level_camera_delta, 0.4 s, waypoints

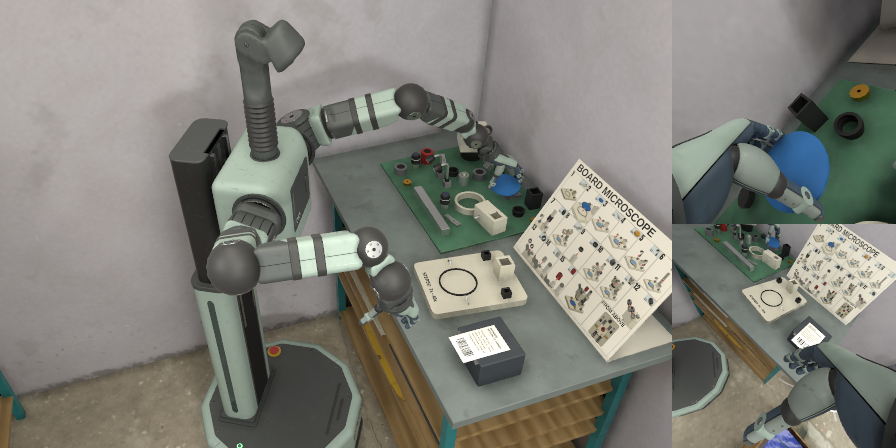R 61 955 850, -46 88 15, 83 36 44, 81, tips 13 -10 103, 18 89 104, 3 90 105, -11 90 102. L 467 1146 1542, 5 100 -7, -97 4 -24, 81, tips 12 10 103, 18 -87 105, 3 -88 106, -11 -84 102. Base. Camera 1209, -2 64 77, 100 4 0

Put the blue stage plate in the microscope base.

R500500499500500500500t500500500i500500500m500500500 L433466437497520501489t500483503i499506502m500506500r501503500 B500500500
